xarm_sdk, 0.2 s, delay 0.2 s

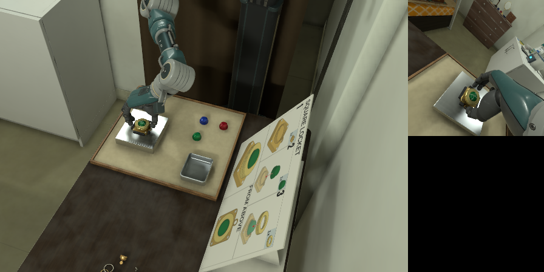R 543 -127 58, 0 -1 -100, 23 -97 1, 51, tips 15 14 124, 24 80 126, 6 80 125, -10 40 66, -21 39 59. Base. Camera 1157 337 901, -59 -25 -77, -44 90 4
arm.set_servo_cartesian([543.2, -127.1, 57.7, 179.4, 0.1, 13.0])
arm.set_gripper_position(448)
arm.move_thumb(15.1, 14.1, 124.2)
arm.move_index(24.1, 79.7, 125.9)
arm.move_middle(6.2, 79.8, 125.4)
arm.move_ring(-9.7, 40.5, 65.8)
arm.move_little(-21.3, 39.3, 59.5)
base.move(0.0, 0.0, 0.0)

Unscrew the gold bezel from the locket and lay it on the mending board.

arm.set_servo_cartesian([543.2, -126.6, 58.4, 179.4, 0.2, 14.0])
arm.set_gripper_position(332)
arm.move_thumb(15.2, 20.4, 124.2)
arm.move_index(24.1, 71.2, 124.9)
arm.move_middle(6.1, 72.6, 125.4)
arm.move_ring(-9.7, 40.5, 65.6)
arm.move_little(-20.7, 38.7, 58.9)
base.move(-0.1, 0.0, 0.0)
